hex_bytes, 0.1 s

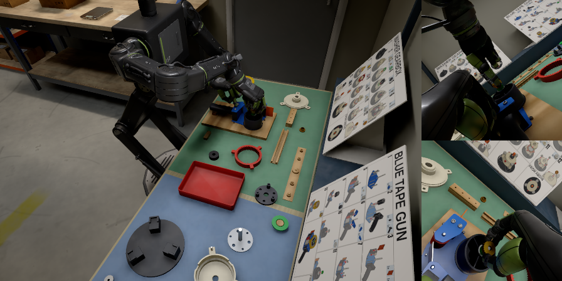R 123 698 875, 1 100 0, 93 -1 -36, 17, tips 14 31 124, 24 62 125, 7 63 125, -10 43 56, -22 42 51. L 58 718 938, 51 75 -43, -59 66 47, 0, tips 21 -44 80, 18 -44 123, 6 -44 74, -10 -40 66, -22 -38 60. Base. Camera 799, -5 70 71, 100 7 0

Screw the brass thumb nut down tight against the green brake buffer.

800800800800800800FB3813808801800800800800800800800800800800800800800800800800800800FFF800800800800800800800800800800800800800800800800800800
